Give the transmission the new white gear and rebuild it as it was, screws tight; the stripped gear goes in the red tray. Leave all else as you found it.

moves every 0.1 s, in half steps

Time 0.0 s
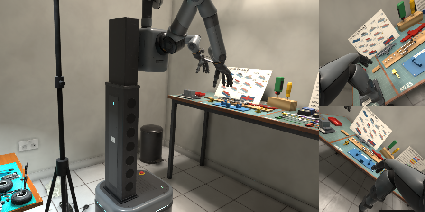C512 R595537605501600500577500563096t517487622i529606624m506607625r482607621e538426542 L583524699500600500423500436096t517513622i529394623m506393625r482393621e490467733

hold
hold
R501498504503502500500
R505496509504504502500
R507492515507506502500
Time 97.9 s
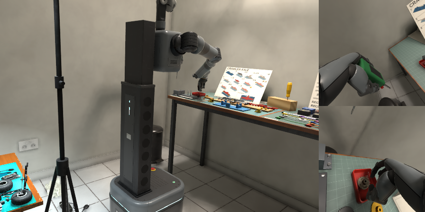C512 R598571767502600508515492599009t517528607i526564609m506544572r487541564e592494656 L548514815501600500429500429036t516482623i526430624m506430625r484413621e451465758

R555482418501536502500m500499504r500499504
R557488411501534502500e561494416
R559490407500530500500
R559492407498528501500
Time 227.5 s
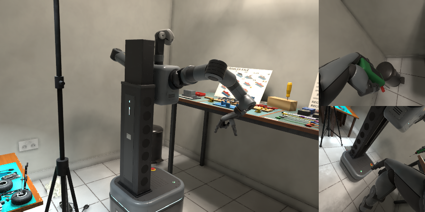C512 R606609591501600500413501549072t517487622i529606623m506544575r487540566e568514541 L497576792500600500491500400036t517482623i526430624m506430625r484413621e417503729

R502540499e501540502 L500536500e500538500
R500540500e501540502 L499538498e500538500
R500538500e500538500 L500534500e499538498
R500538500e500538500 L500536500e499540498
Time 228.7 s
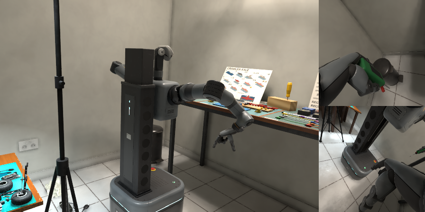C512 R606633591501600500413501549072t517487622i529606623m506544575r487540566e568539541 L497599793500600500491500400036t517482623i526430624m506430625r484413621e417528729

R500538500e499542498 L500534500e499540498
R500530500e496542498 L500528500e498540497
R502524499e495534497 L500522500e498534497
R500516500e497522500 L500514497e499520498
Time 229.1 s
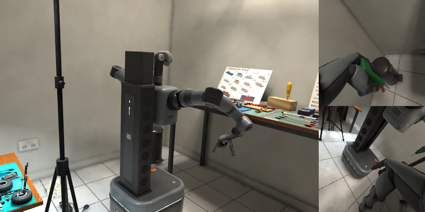C512 R606641591501600500413501549072t517487622i529606623m506544575r487540566e567548540 L497607793501600500491500400036t517482623i526430624m506430625r484413621e417536729

R500508500e500508500 Le502506499
hold
L500498500
hold
hold
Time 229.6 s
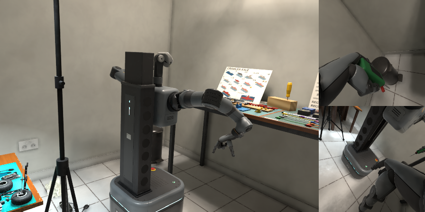C512 R606642591501600500413501549072t517487622i529606623m506544575r487540566e567549540 L497608792500600500491500400036t517482623i526430624m506430625r484413621e417537729

hold
R500504500 L500502500
R500508500e500510500 L500508500e500510500
R499516498e500520500 L500514500e500520500
R499526498e500528500 L500522500e499528498
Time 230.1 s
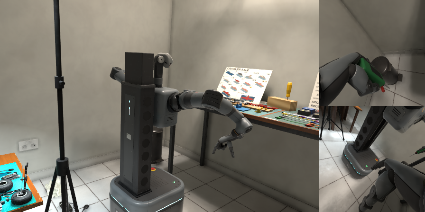C512 R606643591501600500413501549072t517487622i529606623m506544575r487540566e567551540 L497610792500600500491500400036t517482623i526430624m506430625r484413621e417539729

R500534500e500534500 L500530500e500534500
R500542500e503540500 L500538500e500540500
R500548500e504540502 L502544499e501542502
R500554500e508542504 L499552498e501542502
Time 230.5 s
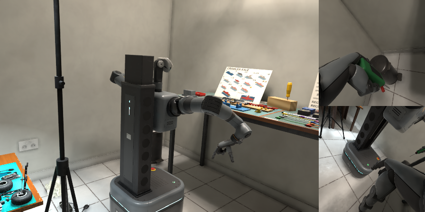C512 R606651591501600500413501549072t517487622i529606623m506544575r487540566e567558540 L497617793500600500491500400036t517482623i526430624m506430625r484413621e417547729

R500548500e504542502 L499548498e501542502
R502540499e500540500 L500540500e500540500
R502538499e500540500 L500536500e500540500
R499538498e500540500 L500536500e500540500
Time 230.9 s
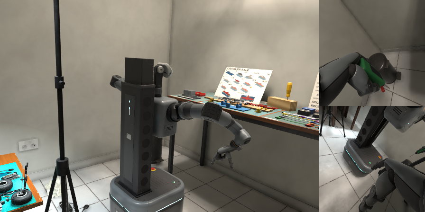C512 R606662591501600500413501549072t517487622i529606623m506544575r487540566e568567541 L497629792500600500491500400036t517482623i526430624m506430625r484413621e417556729

R500540500e500540500 L500536500e500540500
R500540500e500540500 L500536500e500540500
R500540500e500540500 L500536500e500540500
R500538500e500540500 L500536500e500538500
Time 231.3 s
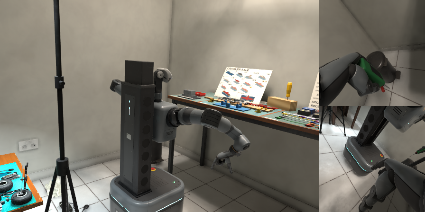C512 R606670591501600500413501549072t517487622i529606623m506544575r487540566e568576541 L497637793500600500491500400036t517482623i526430624m506430625r484413621e417564729

R500538500e500538500 L500536500e500538500
R500538500e500538500 L502536499e500538500
R500538500e500540500 L500536497e499538498
R500538500e500538500 L499536498e499538498
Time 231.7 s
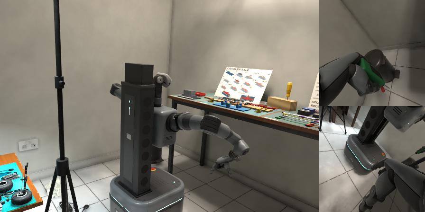C512 R606679591501600500413501549072t517487622i529606623m506544575r487540566e568584541 L497645792500600500491500400036t517482623i526430624m506430625r484413621e417573729

R499538498e501538502 L498536501e500538500
R500538500e500538500 L500536500e500538500
R500538500e500538500 L502534499e500538500
R500538500e500538500 L500534500e500538500
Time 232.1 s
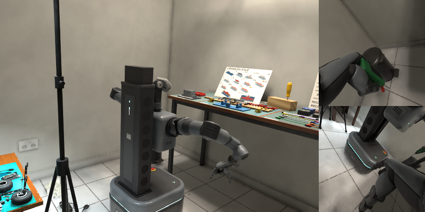C512 R606687591501600500413501549072t517487622i529606623m506544575r487540566e568592541 L497654792500600500491500400036t517482623i526430624m506430625r484413621e417581729

R500538500e500538500 L500534500e500538500
R500536500e500538500 L500534500e502536499
R502538499e500540500 L500536500e502538499
R499540498e500542500 L500538500e499542498
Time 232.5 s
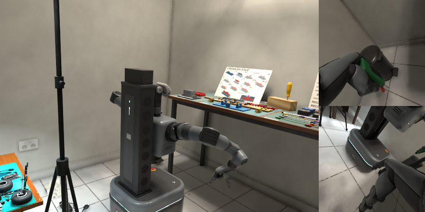C512 R606695591501600500413501549072t517487622i529606623m506544575r487540566e568600541 L497662793500600500491500400036t517482623i526430624m506430625r484413621e417589729

R499540498e500542500 L500538500e499542498
R500540500e500542500 L499538498e499542498
R500542500e500542500 L500538500e500542500
R500542500e500542500 L500538500e500542500
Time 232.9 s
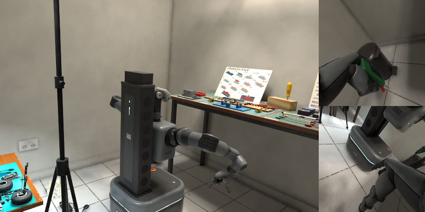C512 R606704591501600500413501549072t517487622i529606623m506544575r487540566e568609541 L497670792500600500491500400036t517482623i526430624m506430625r484413621e417598729

R500542500e500542500 L500540500e500542500
R500540500e500542500 L500538500e500542500
R500536500e497542500 L500534500e499540498
R500528500e493542498 L500526500e498540497
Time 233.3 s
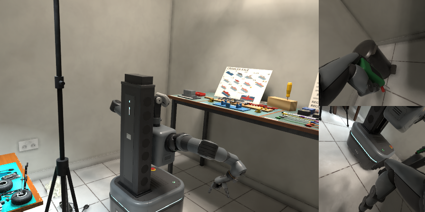C512 R606712591501600500413501549072t517487622i529606623m506544575r487540566e568618540 L497678793500600500491500400036t517482623i526430624m506430625r484413621e417607729

R500520500e495532497 L499518498e498530497
R500512500e499518498 L500510500e499516498
hold
L500500500
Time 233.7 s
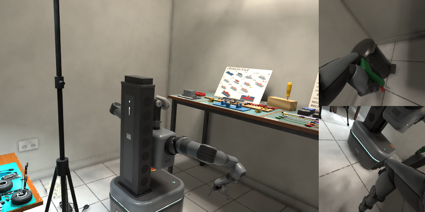C512 R606715591501600500413501549072t517487622i529606623m506544575r487540566e567623540 L497682793500600500491500400036t517482623i526430624m506430625r484413621e417611729

hold
hold
R499512521500492500500t500502501i499495502
R499522544500482500500t500507502i499487502
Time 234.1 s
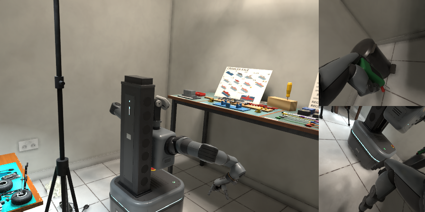C512 R606717594501600500411501545069t517488622i529603625m506544575r487540566e569622541 L497682793500600500491500400036t517482623i526430624m506430625r484413621e417611729

R502532570500472500500t500512502i498484500
R500538587500466500500t500513501i499489498 L499498498
R498542594500466500500t500510500i499491491
R500542592501466502500i499489485
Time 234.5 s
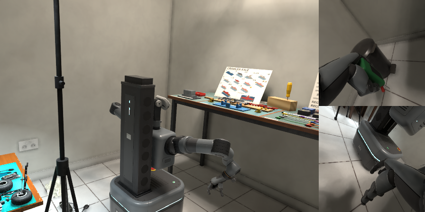C512 R607725613501600500403501522044t517503626i527583619m506544575r487540566e589619555 L496682792500600500491500400036t517482623i526430624m506430625r484413621e417611729

R500542592501464502500i499490487e589504605
R500542592502464499500t500501495i499490493e575516607
R497540592502466499500t500507490i499490498
R496540591502464499500t500511485i499489500 L503498500
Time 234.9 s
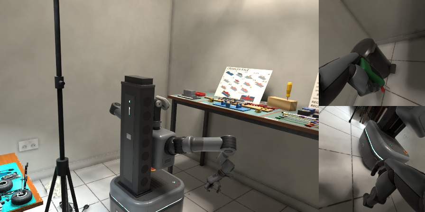C512 R607733630501600500400501499034t517507620i526571609m506544575r487540566e607622578 L496682792500600500491500400036t517482623i526430624m506430625r484413621e417611729

R488540587500464500500t500510488i499495500
R482538583500464500500t500510493i499496500 L500498500
R477536580502464499500t500510498e519532597
R472534577502466499500t500511499e511532597
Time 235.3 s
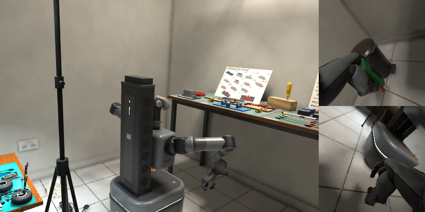C512 R603742650501600500405500470015t517522608i526564609m506544575r487540566e614629600 L497682792500600500491500400036t517482623i526430624m506430625r484413621e417611729

R468534575502466499500t501501499i500497499e503532590
R463532573503466500500t501505498i499492496m500500498r500500498e497538589
R461532570501466502500t500501500i500501500m500500501r500500501e489536583
R458532567500466500500t499502501m500500501r500500501e484538582
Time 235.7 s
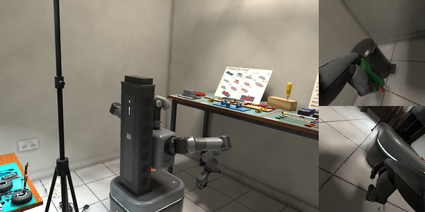C512 R596748664500600500414500449008t518527607i525559607m506544574r487540566e613637620 L497682792500600500491500400036t517482623i526430624m506430625r484413621e417611729

R458532567502466499500t499500500i500502501m500500501r500500501e477538583
R460532568502466499500t501506498i500494498m500500497r500500498e469538583
R460532568502468499500t501502500i500499500m500500499r500500499
R458532567502468499500t500500501i500503501m500500501r500500501
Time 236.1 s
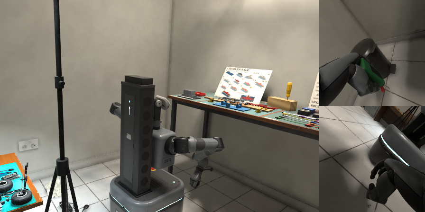C512 R586756681500600500431500427005t518530607i525560608m506544574r487540566e607646637 L497682792500600500491500400036t517482623i526430624m506430625r484413621e417611729

R460530568502466499500
R461530567500466500500r500500501e444542571
R467526555500472500500e446532561
R476520540502480499500
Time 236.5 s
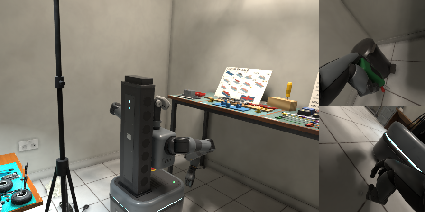C512 R578762694500600500450500414009t517529608i525564609m506544575r487540567e596655652 L497682792500600500491500400036t517482623i526430624m506430625r484413621e417611729

R486510521502490499500
hold
hold
hold
hold
